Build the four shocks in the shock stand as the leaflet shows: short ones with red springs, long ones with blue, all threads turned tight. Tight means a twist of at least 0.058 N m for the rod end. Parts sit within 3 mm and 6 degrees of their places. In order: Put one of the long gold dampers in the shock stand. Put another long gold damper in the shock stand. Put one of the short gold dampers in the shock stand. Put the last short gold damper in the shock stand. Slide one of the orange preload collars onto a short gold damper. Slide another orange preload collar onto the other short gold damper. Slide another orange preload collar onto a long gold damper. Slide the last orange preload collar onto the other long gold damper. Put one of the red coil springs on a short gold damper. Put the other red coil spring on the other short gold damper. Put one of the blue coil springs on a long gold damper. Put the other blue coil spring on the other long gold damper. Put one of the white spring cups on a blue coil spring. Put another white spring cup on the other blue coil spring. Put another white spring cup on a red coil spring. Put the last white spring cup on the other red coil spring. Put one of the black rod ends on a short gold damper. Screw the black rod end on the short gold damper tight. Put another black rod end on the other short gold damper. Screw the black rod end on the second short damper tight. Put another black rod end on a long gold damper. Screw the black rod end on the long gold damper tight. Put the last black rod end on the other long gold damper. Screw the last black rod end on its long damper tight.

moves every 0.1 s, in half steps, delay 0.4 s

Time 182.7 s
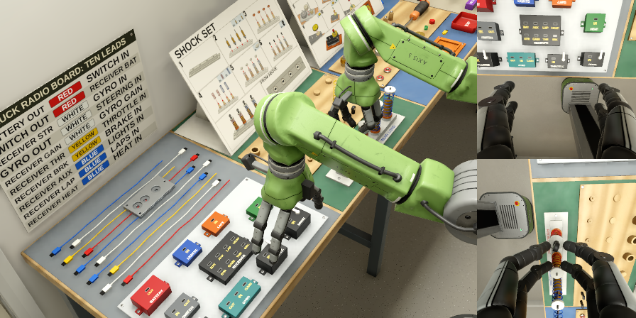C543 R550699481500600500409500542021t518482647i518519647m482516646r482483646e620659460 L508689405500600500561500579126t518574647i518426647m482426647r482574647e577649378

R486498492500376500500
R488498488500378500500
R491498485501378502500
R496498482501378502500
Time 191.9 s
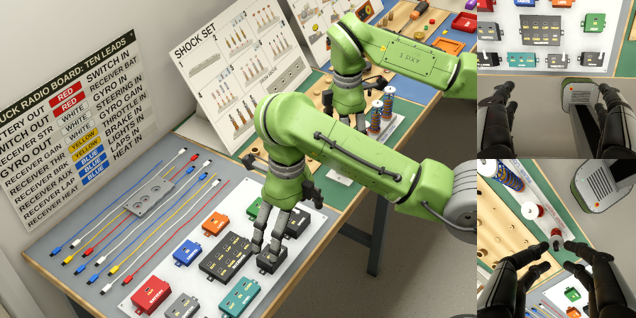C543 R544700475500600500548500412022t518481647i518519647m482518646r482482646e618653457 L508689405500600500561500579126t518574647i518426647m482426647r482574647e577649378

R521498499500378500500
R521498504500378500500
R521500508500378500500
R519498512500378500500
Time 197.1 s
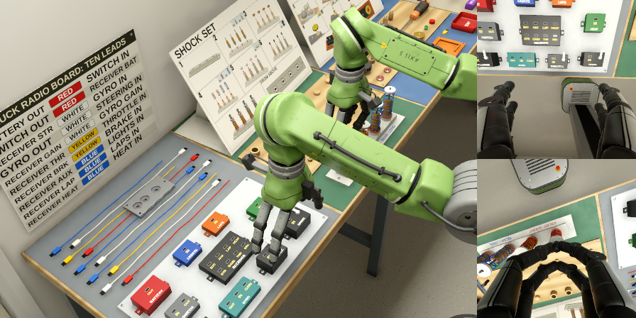C543 R546700481500600500408500460002t517491646i518509646m482506646r482496646e618658460 L508689405500600500561500579126t518574647i518426647m482426647r482574647e577649378

R517498494500610500500i498469481
R515498491500598500500i498469481
R511498491500586500500i498469481
R509498492500574500500i498469481
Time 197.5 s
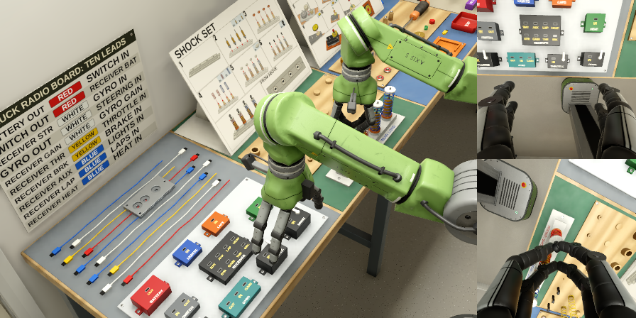C543 R550700481500600500408500540002t516491646i518509646m482506646r482496646e621661460 L508689405500600500561500579126t518574647i518426647m482426647r482574647e577649378

R508498490500566500500i498469481
R506498491500554500500i498469481
R505498492500544500500i498469481
R504500495500536500500i497469481
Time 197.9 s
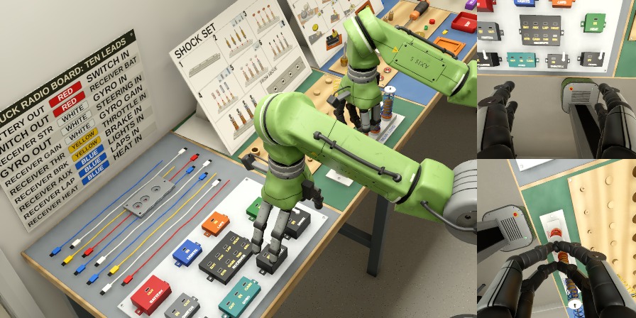C543 R552700480500600500449500586002t517491646i518509646m482506646r482496646e622663459 L508689405500600500561500579126t518574647i518426647m482426647r482574647e577649378

R505498497500526500500i497469481
Ri497469481
Ri497469481
Ri497469481
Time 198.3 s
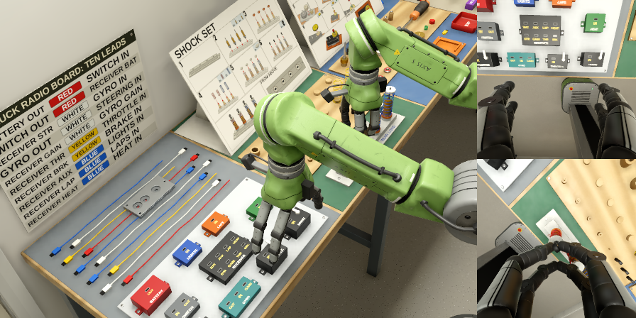C543 R552700478500600500480500598002t517491646i518509646m482506646r482496646e622663458 L508689405500600500561500579126t518574647i518426647m482426647r482574647e577649378

Ri497469481
Ri497469481
Rt502512495i498483492m500484492r500517491
Rt500499500i500499500m500499500r500501500
Ri500501500m500501500r500499500
Rt500498500i500501500m500501500r500498500
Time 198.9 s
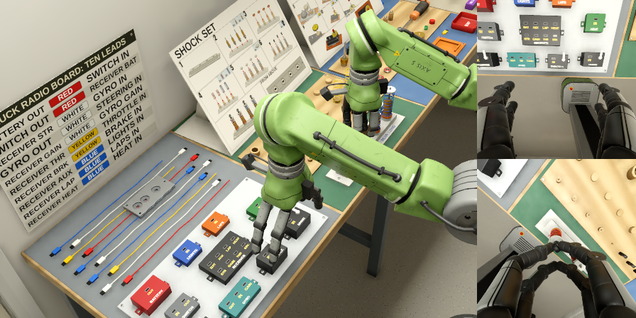C543 R552700478500600500484500599002t516491646i518509646m482506646r482496646e622664458 L508689405500600500561500579126t518574647i518426647m482426647r482574647e577649378

R502500499500502500500t501499499i500501499m500501499
R502498499t501498499i500502499m500502499r500498499
R502494499t501492500i500508500m500509500r500489500
R503482501t502492500i500509500r500489500
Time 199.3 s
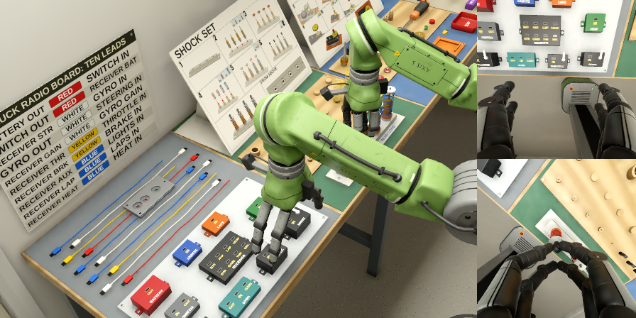C543 R553700478500600500485500599008t516488647i518512647m482508646r482494647e622664458 L508689405500600500561500579126t518574647i518426647m482426647r482574647e577649378

R503472501t501496501i500505501m500508501r500490501
R504470500t501500500i500501500
R504480500
Ri500499500r500499500
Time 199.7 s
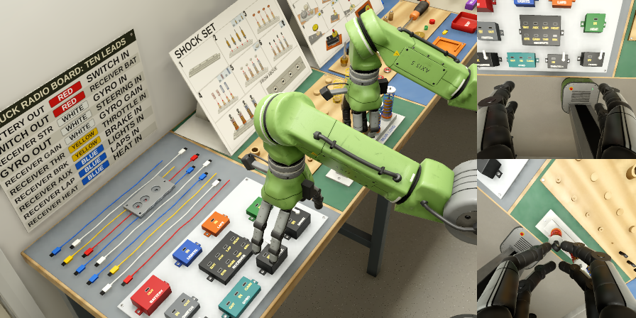C543 R552698478500600500485500599020t517481646i518518646m482514646r482486646e622664458 L508689405500600500561500579126t518574647i518426647m482426647r482574647e577649378

hold
hold
R503482510498486501500
R505468520498466501500
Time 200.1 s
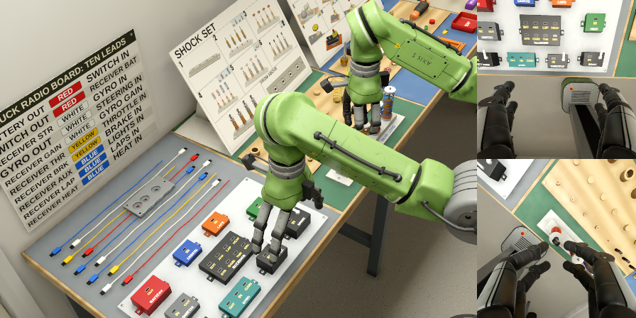C543 R552694478500600500485500599022t518481646i518519646m482518646r482482647e622660458 L509689405500600500561500579126t518574647i518426647m482426647r482574647e577649378

R507478538500434500500
R507506554500406500500e499480522 Le498502501
R505522562500390500500
R502526564501388502500
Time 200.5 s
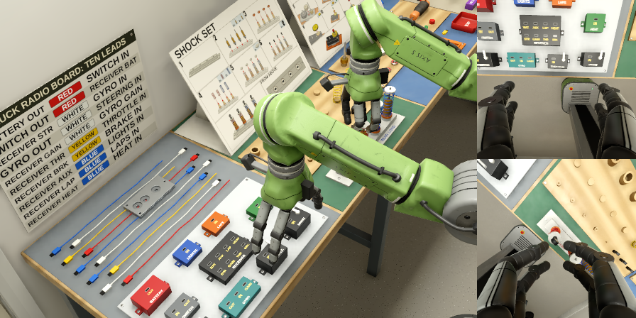C543 R552692480500600500475500597021t518481646i518519646m482518647r482481647e622657459 L508689405500600500561500579126t518574647i518426647m482426647r482574647e577649378

R500526561501390502500
R497524556501388502500
R498522550501388502500
R499522548501388502500
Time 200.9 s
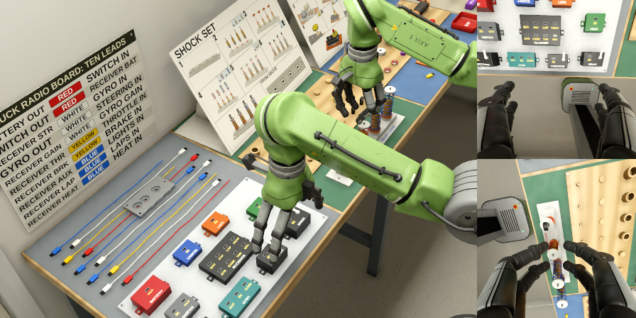C543 R553695492500600499417501556021t518481646i518519646m482518647r482481647e621654464 L508689405500600500561500579126t518574647i518426647m482426647r482574647e577649378

R499524545501388502500
R498524543501388502500
R499524540501388502500
R501524537501388502500
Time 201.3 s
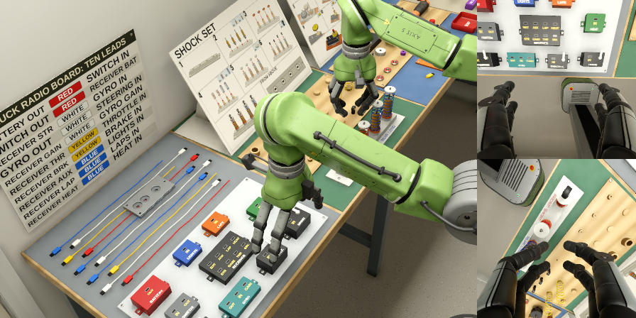C543 R552700503500600499402500481021t518481646i518519646m482518647r482481647e620652469 L508689405500600500561500579126t518574647i518426647m482426647r482574647e577649378

R505524535501388502500
R508524533501388502500
R511524530501388502500
R517524532501388502500
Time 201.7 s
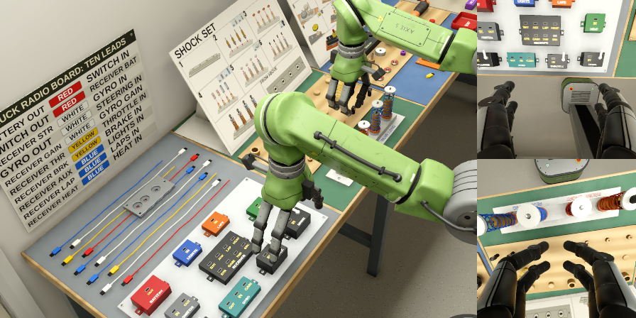C543 R551705511500600499445499416021t518481646i518519646m482518647r482481647e618649473 L508689405500600500561500579126t518574647i518426647m482426647r482574647e577649378

R520524532501388502500
R521522534501392502500
R519520528501406502500
R516516523503426501500
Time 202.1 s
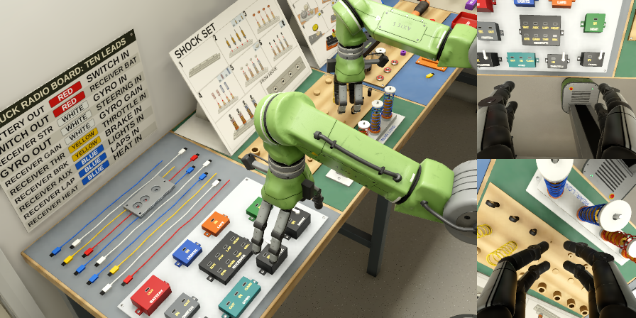C543 R553711518500600499522499402021t518481646i518519646m482518647r482481647e618647476 L508689405500600500561500579126t518574647i518426647m482426647r482574647e577649378

R510508513503456501500
R505500504
R504498500500498500500
R503498498
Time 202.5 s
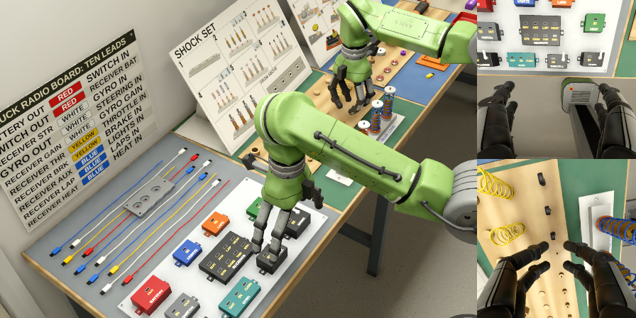C543 R556715524500600499577500437021t518481646i518519646m482518647r482481647e619647479 L508689405500600500561500579126t518574647i518426647m482426647r482574647e577649378

R502498499
R502502499e497512502
R500522500500504500500e497514502
R500540500500506500500e493510504
R500530500
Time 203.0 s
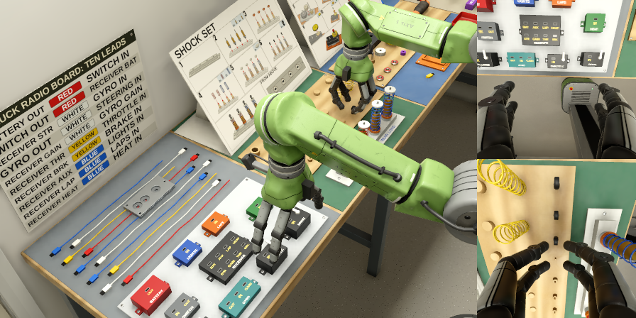C543 R556716525500600500582500443021t518481646i518519646m482518647r482481647e619647479 L509689405500600500561500579126t518574647i518426647m482426647r482574647e577649378

hold
R502498499
hold
Rt500502500i500497500m500497500r500503500
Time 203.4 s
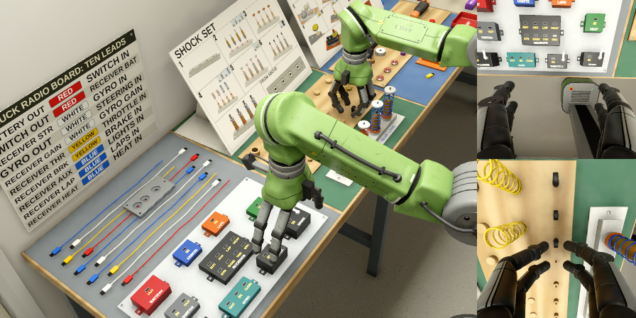C543 R556721525500600500580499441021t518481646i518519646m482518647r482481647e618649480 L508689405500600500561500579126t518574647i518426647m482426647r482574647e577650378

Rt500505500i500495500m500495500r500505500
Rr500505500
Rt500505500i500495500m500495500r500505500
Rt500505500i500495500m500495500r500505500
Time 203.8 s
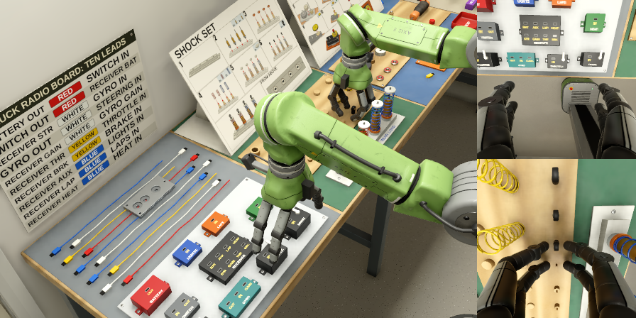C543 R556722525500600500580500440021t518481646i518519646m482518647r482481647e618649480 L509689405500600500561500579126t518574647i518426647m482426647r482574647e577650378

Rt500505500i500495500m500495500r500505500
Rt500505500i500495500m500495500r500506500
Rt500502500i500498500m500495500r500506500
Rt500499500i500500499m500495500r500505500
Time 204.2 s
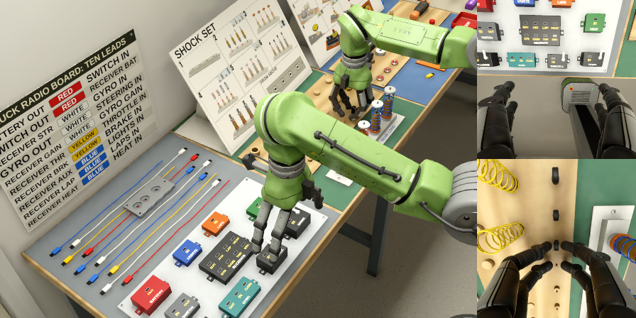C543 R556722525500600500580500440010t518487646i518513647m482513647r482487647e618649480 L508689405500600500561500579126t518574647i518426647m482426647r482574647e577650378

Rt500508496i500487494m500489495r500511495
Rt500517491i500475487m500478487r500521487
Rt500523487i500468481m500471480r500529479
Ri500470482r500528481
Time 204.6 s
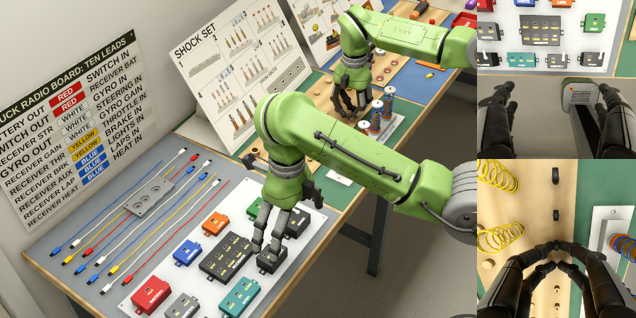C543 R556721525500600500580500440004t518490647i518511647m482508647r482493647e618649480 L509689405500600500561500579126t518574647i518426647m482426647r482574647e577650378

R502490499
R502482499m500473482
R503472498
R503464498
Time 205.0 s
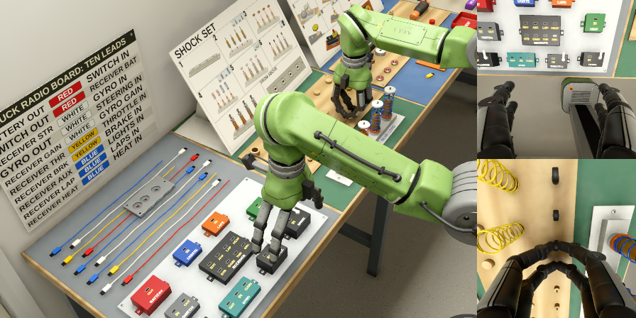C543 R556722525500600500580500440001t518492646i518508646m482505645r482495645e618649480 L508689405500600500561500579126t518574647i518426647m482426647r482574647e577650378

R502440496500498500500
R503418493500492500500
R506406475500468500500
R510408454500438500500
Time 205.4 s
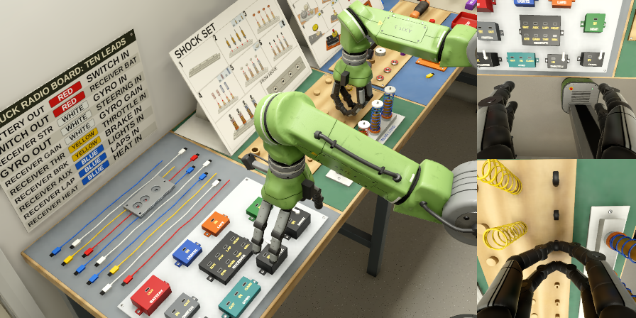C543 R556718525500600500580500440001t518492646i518508646m482505645r482495645e619648479 L508689405500600500561500579126t518574647i518426647m482426647r482574647e577650378

R514434438499408498500
R516464430499390498500
R516484427499384498500
R517490429499382498500
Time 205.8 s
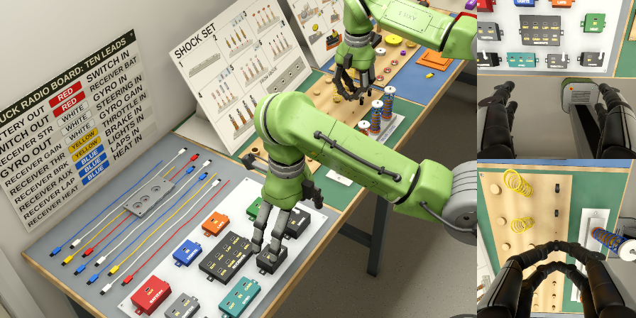C543 R557701522499600500588501453001t518492646i518508646m482505645r482495645e621645476 L508689405500600500561500579126t518574647i518426647m482426647r482574647e577650378

R515494432499380498500
R514494435499382498500
R512494439499382498500
R509494445499386498500
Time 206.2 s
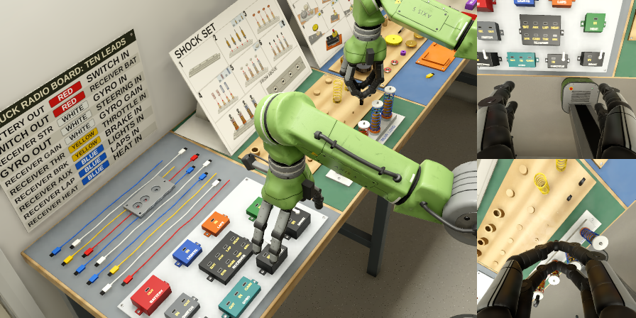C543 R560694508499600500597501526001t518492646i518508646m482505645r482495645e627643468 L509689405500600500561500579126t518574647i518426647m482426647r482574647e577650378

R506504456500406500500
R503512470500434500500
R503512482499466498500
hold
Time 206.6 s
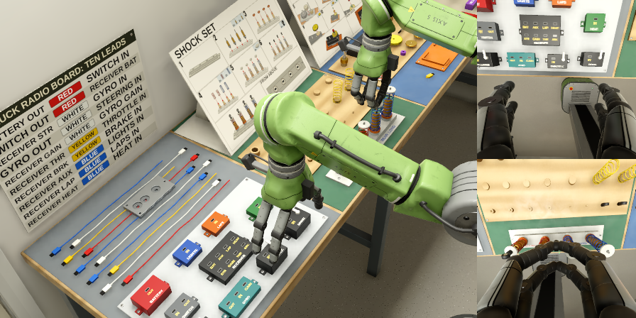C543 R562693495500600500545500589001t518492646i518508646m482505645r482495645e632641461 L508689405500600500561500579126t518574647i518426647m482426647r482574647e577650378

R502500499498498501500
hold
hold
R504508500
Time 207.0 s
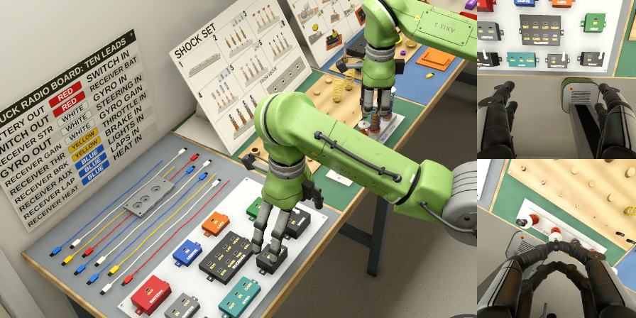C543 R562695490500600500506500600001t518492646i518508646m482505645r482495645e633640459 L508689405500600500561500579126t518574647i518426647m482426647r482574647e577650378

R504516500
R504518500
R503510501
R503506501
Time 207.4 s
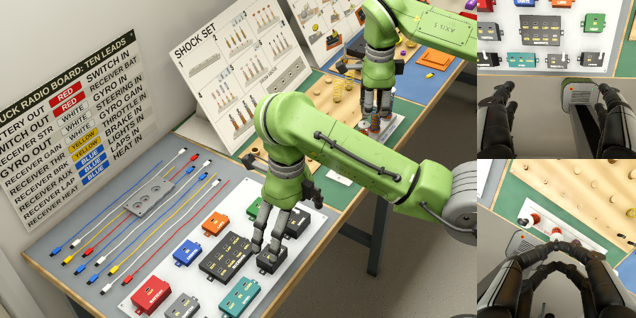C543 R562695490500600500506500600001t518492646i518508646m482505645r482495645e633641460 L508689405500600500561500579126t518574647i518426647m482426647r482574647e577650378

R502502499
R502502499
hold
hold
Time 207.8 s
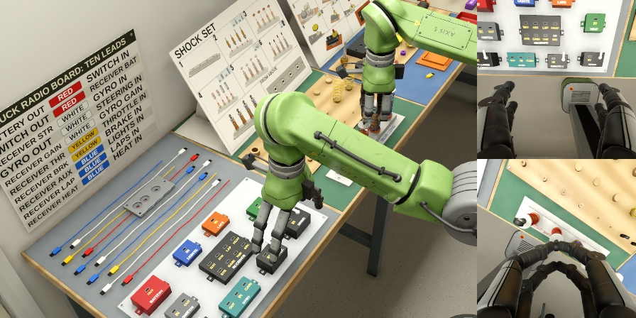C543 R563698490500600500506500600001t518492646i518508646m482505645r482495645e634642459 L508689405500600500561500579126t518574647i518426647m482426647r482574647e577650378

R502500499
hold
hold
hold
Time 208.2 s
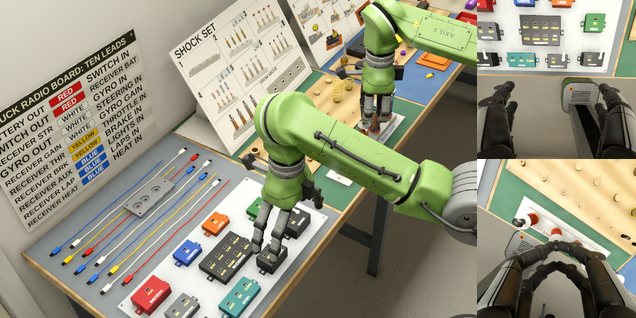C543 R563698490500600500506500600001t518492646i518508646m482505645r482495645e633642459 L508689405500600500561500579126t518574647i518426647m482426647r482574647e577650378

R501500495500534500500
R501500490500570500500
R498500485500598500500
R493500485500610500500
R490500487500616500500
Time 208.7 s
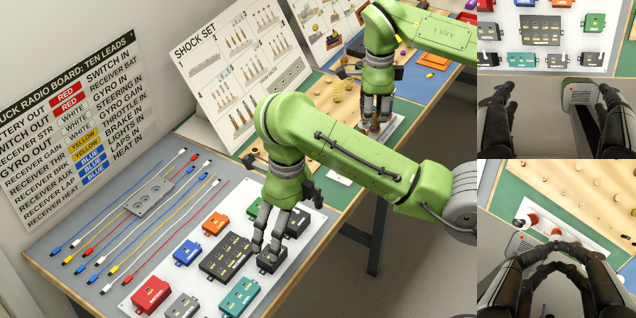C543 R562699490500600500508500600001t518492646i518508646m482505645r482495645e633643459 L508689405500600500561500579126t518574647i518426647m482426647r482574647e577650378

R487500489500618500500
R486500492500620500500
R484500496500620500500
R484500500500618500500
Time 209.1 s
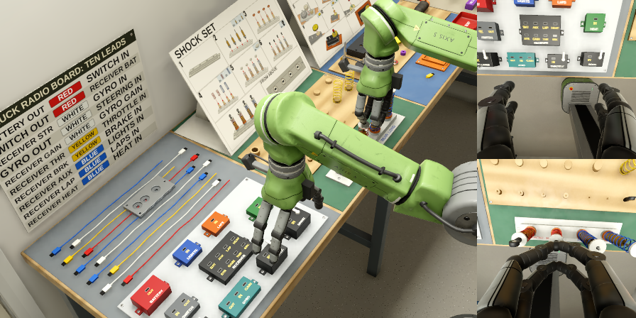C543 R561699487499600500570500571001t518492646i518508646m482505645r482495645e632646459 L509689405500600500561500579126t518574647i518426647m482426647r482574647e577650378

R486500504498618501500
R486500508498620501500
R488500512500620500500e482504509
R492500514500620500500
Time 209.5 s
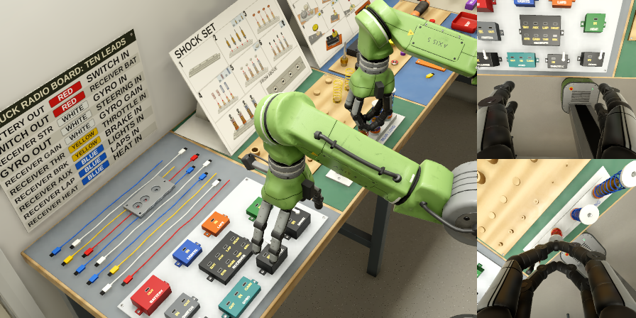C543 R558699486500600500600500495001t518492646i518508646m482505645r482495645e629649459 L508689405500600500561500579126t518574647i518426647m482426647r482574647e577650378

R495500515500618500500
R499500517500618500500
R501500518500620500500
R504500518501620502500
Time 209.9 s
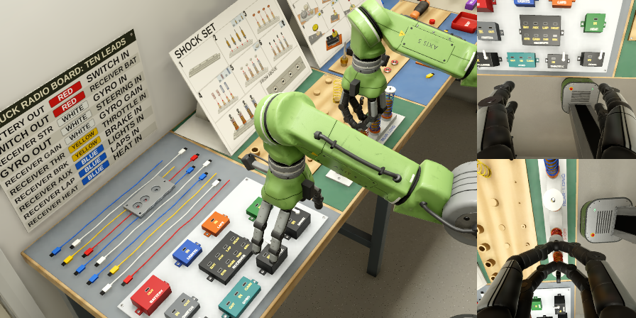C543 R554699488500600500562500422001t518492646i518508646m482505645r482495645e625651461 L508689405500600500561500579126t518574647i518426647m482426647r482574647e577650378

R508500516501618502500
R514500515500618500500
R517500513498620501500
R518500510500620500500
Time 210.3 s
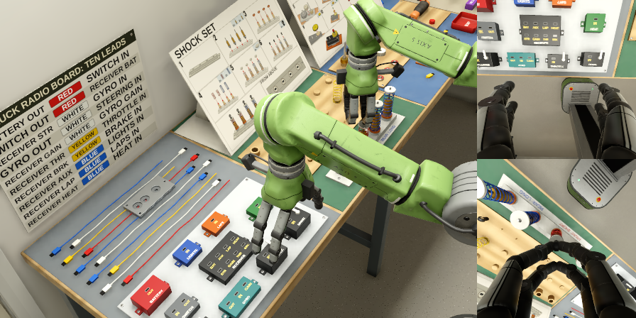C543 R554699491500600500483500401001t518492646i518508646m482505645r482495645e623654463 L508689405500600500561500579126t518574647i518426647m482426647r482574647e577650378

R519500507500620500500
R520500502500618500500
R521500499500618500500
R520500495500618500500
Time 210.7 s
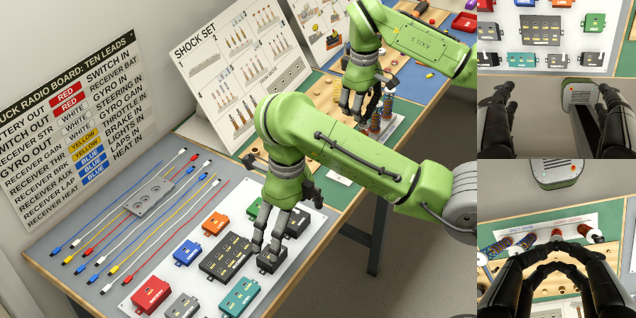C543 R556699494500600500415500447001t518492646i518509646m482505645r482495645e624657464 L508689405500600500561500579126t518574647i518426647m482426647r482574647e577650378

R518500491500618500500e511512495
R516500488500618500500e512508493
R514500484500616500500e509508492
R510500485500604500500
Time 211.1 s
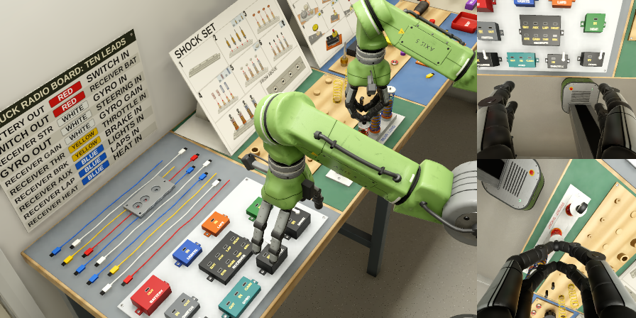C543 R559699495500600500404500529001t518492646i518509646m482505645r482495645e626661464 L508689405500600500561500579126t518574647i518426647m482426647r482574647e577650378

R506500487500586500500
R505500492500550500500
R503500498500520500500
hold
